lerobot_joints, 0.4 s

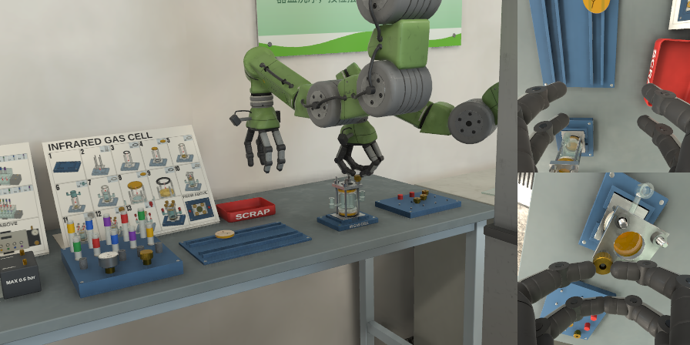R joints -30 1 40 74 107 153 116, 472 -9 129, 6 -12 -99, 90 44 0, 12, tips 19 -14 131, 18 14 131, -18 5 129, -18 -6 129. L joints 4 5 61 46 122 145 -62, 561 232 179, 0 0 -100, 100 -1 0, 74, tips 19 45 146, 18 -45 147, -18 -45 146, -18 45 146. Torso joints 821. Base. Camera -702 881 467, 87 -44 -21, -46 -89 -5
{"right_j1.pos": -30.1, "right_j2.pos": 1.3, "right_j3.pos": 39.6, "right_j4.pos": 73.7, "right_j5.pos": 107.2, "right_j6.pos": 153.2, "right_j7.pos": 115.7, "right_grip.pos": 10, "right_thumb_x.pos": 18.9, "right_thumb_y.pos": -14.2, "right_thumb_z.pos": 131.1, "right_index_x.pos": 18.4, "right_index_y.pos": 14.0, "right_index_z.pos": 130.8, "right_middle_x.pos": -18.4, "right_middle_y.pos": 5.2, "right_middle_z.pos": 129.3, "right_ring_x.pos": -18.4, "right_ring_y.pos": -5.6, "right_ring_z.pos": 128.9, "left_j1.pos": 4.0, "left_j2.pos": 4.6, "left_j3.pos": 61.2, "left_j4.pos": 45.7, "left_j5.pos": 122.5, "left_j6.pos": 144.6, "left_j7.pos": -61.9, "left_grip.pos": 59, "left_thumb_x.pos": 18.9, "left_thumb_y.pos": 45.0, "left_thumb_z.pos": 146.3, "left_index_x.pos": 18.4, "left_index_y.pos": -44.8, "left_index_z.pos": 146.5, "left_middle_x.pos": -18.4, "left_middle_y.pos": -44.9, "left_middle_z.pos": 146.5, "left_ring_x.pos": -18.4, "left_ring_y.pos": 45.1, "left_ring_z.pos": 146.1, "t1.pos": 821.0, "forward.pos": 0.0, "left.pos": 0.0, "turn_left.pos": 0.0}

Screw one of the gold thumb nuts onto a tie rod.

{"right_j1.pos": -29.6, "right_j2.pos": 2.5, "right_j3.pos": 40.5, "right_j4.pos": 69.8, "right_j5.pos": 98.3, "right_j6.pos": 165.4, "right_j7.pos": 147.3, "right_grip.pos": 0, "right_thumb_x.pos": 18.8, "right_thumb_y.pos": -4.4, "right_thumb_z.pos": 125.2, "right_index_x.pos": 18.4, "right_index_y.pos": -0.2, "right_index_z.pos": 122.9, "right_middle_x.pos": -18.4, "right_middle_y.pos": -5.3, "right_middle_z.pos": 122.7, "right_ring_x.pos": -18.4, "right_ring_y.pos": 4.1, "right_ring_z.pos": 122.5, "left_j1.pos": 4.1, "left_j2.pos": 4.9, "left_j3.pos": 60.3, "left_j4.pos": 46.4, "left_j5.pos": 122.4, "left_j6.pos": 144.8, "left_j7.pos": -62.0, "left_grip.pos": 59, "left_thumb_x.pos": 18.9, "left_thumb_y.pos": 45.1, "left_thumb_z.pos": 146.3, "left_index_x.pos": 18.4, "left_index_y.pos": -45.2, "left_index_z.pos": 146.5, "left_middle_x.pos": -18.4, "left_middle_y.pos": -45.3, "left_middle_z.pos": 146.5, "left_ring_x.pos": -18.4, "left_ring_y.pos": 45.7, "left_ring_z.pos": 146.1, "t1.pos": 822.3, "forward.pos": -0.2, "left.pos": 0.0, "turn_left.pos": 0.0}
